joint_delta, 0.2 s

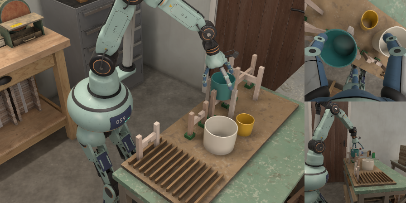R joints -36 12 108 -13 33 135, 430 295 241, 31 16 -94, 2 -99 -16, 142, tips 0 -80 147, 69 40 147, -69 40 147. Torso joints 282. Base. Camera 1064 -888 1118, -53 59 -61, 75 66 -1

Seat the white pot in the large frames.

R576505505564482380500t500496499i504502499m496502499 B500500500
